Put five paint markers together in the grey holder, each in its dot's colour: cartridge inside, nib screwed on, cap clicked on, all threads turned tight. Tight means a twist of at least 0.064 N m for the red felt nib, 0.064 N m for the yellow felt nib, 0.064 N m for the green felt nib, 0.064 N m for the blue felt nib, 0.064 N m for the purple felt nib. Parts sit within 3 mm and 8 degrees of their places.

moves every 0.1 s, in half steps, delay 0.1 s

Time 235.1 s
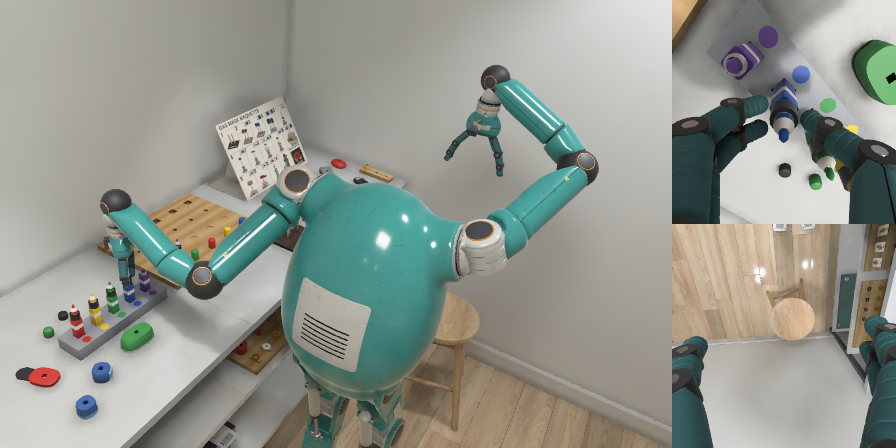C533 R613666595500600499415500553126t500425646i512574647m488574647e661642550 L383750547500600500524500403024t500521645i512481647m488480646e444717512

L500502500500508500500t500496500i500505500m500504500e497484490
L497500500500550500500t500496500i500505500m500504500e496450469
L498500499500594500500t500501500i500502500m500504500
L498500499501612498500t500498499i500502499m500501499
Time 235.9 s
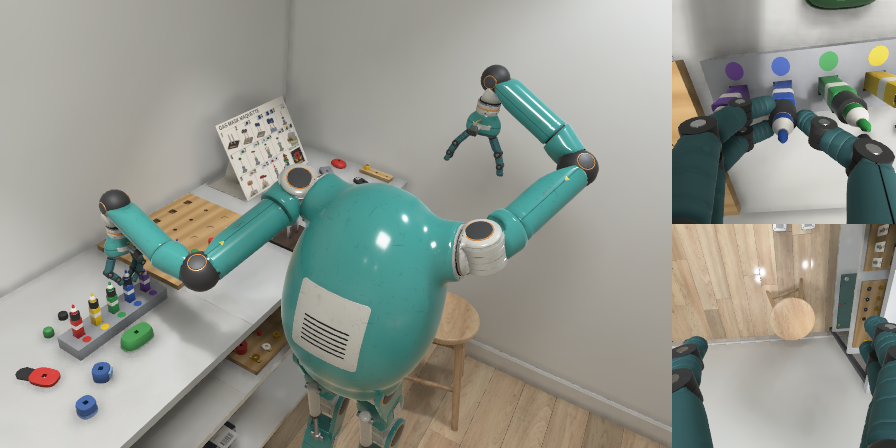C533 R613666595500600500415500553126t500425646i512574647m488574647e661642550 L383750547500600500421500438015t500517645i512485646m488486646e443704505

L499500502500618500500t500489496m500507498e497478495
L500500503500618500500
L499500502502618501500
L499500502502618501500e500500500
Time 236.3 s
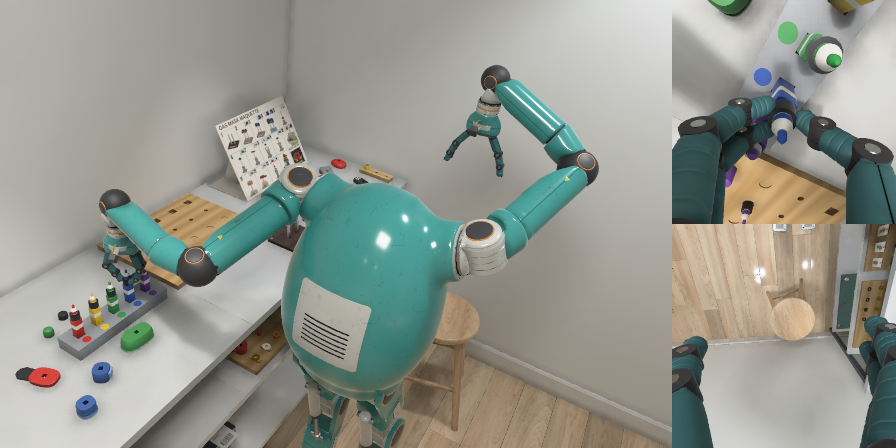C533 R613666595500600499415500553126t500425646i512574647m488574647e661642550 L383750547500600500403500523014t500517645i512485646m488486646e442699503

L502500501502618501500e500510503
L503500502502616501500
L502500501500616500500e500494497
L502500501500618500500e499502502
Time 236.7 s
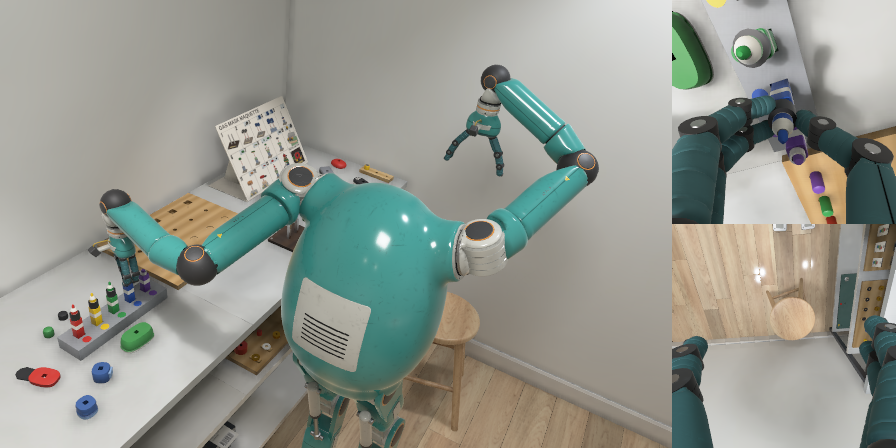C533 R613666595500600500415500553126t500425646i512574647m488574647e661642550 L383750547500600500456500590014t500517645i512485646m488486646e442699503

L502500501503618500500e503512502
L501500498503618500500e503504500
L501500498502618501500
L501500498502618501500e501502498
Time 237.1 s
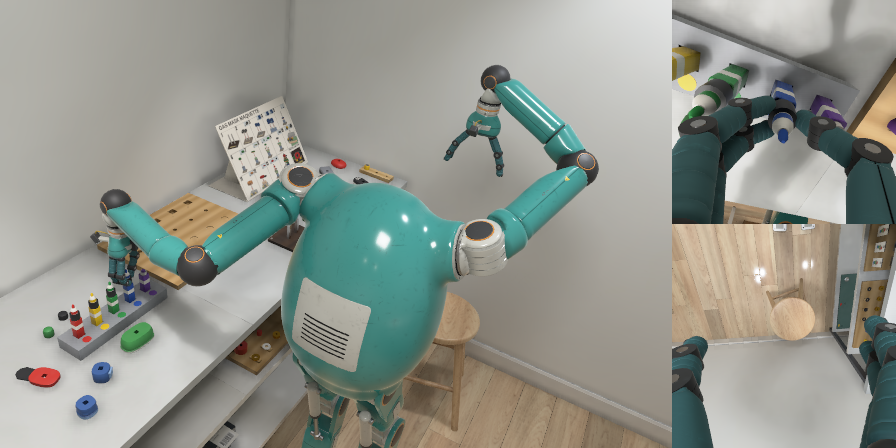C533 R613666595500600500415500553126t500425646i512574647m488574647e661642550 L383750547500600500553500585014t500517645i512485646m488486646e442698503

L503500500500618500500e502508501
L503502500500618500500
L501500498502610501500e502504501
L501500498501568498500
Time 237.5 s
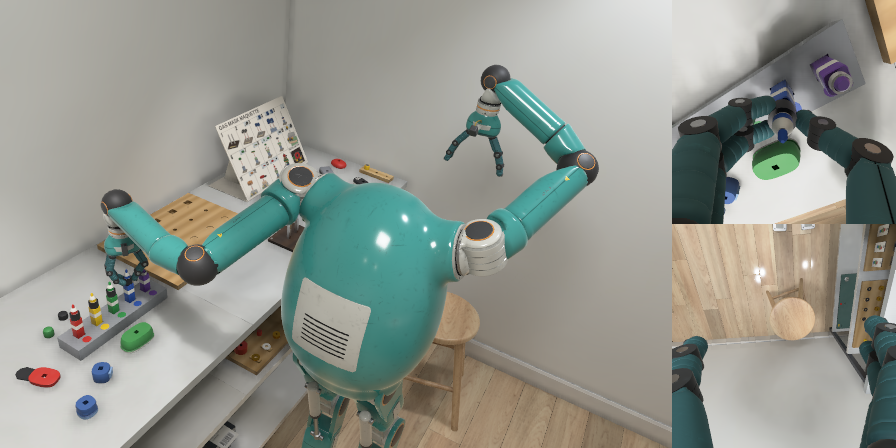C533 R613666595500600499415500553126t500425646i512574647m488574647e661642550 L384750547500600499597500523014t500517645i512485646m488486646e443699503

L500500500500524500500e500512503
L500500500500504500500
L500500500
hold
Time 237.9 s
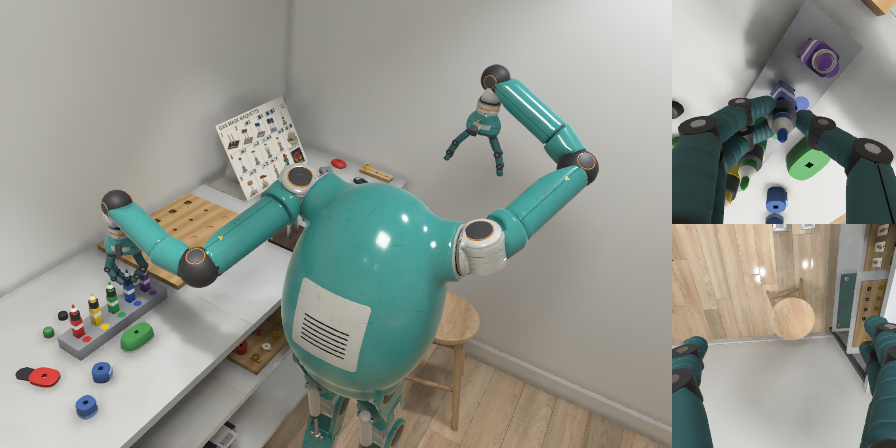C533 R613666595500600500415500553126t500425646i512574647m488574647e661642550 L384751547500600500600500503014t500517645i512485646m488486646e443701503

hold
Lt500492497i500508497m500505498
L500498500t500497499i500503499m500502499
Lt500501500i500499500m500499500
L500498500500492500500t500502500i500498500m500498500
L502496501500454500500t500503500i500497500m500497500
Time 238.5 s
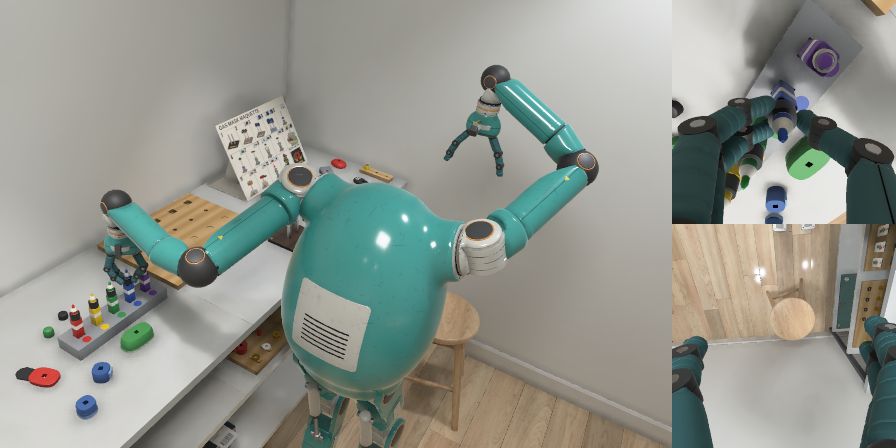C533 R613666595500600500415500553126t500425646i512574647m488574647e661642550 L384750547500600500600500504017t500518645i512484647m488485646e443701503

L500496503500412500500t500503500i500497500m500497500e501516508
L499496502500394500500
L499496502498390499500t500501500i500497500m500497500e498522512
L499498502498390499500
